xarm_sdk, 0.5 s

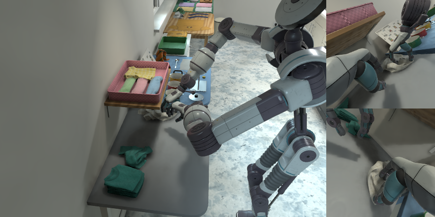R 666 -346 766, 11 6 -99, 85 50 12, 66, tips 21 14 153, 30 100 154, 6 100 154. L 617 -166 852, 34 -24 -91, -74 53 -41, 35, tips 21 -30 153, 30 -86 155, 6 -86 155. Base. Camera 456 1285 1892, 13 -82 -56, -99 -15 -1
right.set_servo_cartesian([665.9, -345.8, 765.7, 173.0, 0.3, 120.5])
right.set_gripper_position(468)
right.move_thumb(21.3, 14.2, 152.9)
right.move_index(30.1, 100.1, 154.3)
right.move_middle(5.7, 100.2, 154.3)
left.set_servo_cartesian([616.8, -165.7, 851.7, -155.7, 0.1, -125.3])
left.set_gripper_position(251)
left.move_thumb(20.8, -30.4, 153.1)
left.move_index(29.9, -85.8, 154.6)
left.move_middle(5.6, -85.9, 154.7)
base.move(0.0, 0.0, 0.0)

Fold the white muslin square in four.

right.set_servo_cartesian([671.7, -341.9, 765.0, 173.4, 0.2, 120.5])
right.set_gripper_position(592)
right.move_thumb(21.8, 4.4, 152.9)
right.move_index(30.1, 107.6, 154.3)
right.move_middle(5.7, 107.7, 154.3)
left.set_servo_cartesian([617.0, -165.9, 851.7, -155.8, 0.1, -125.3])
left.set_gripper_position(253)
left.move_thumb(20.9, -30.1, 153.1)
left.move_middle(5.7, -86.2, 154.7)
base.move(-0.1, 0.0, 0.0)
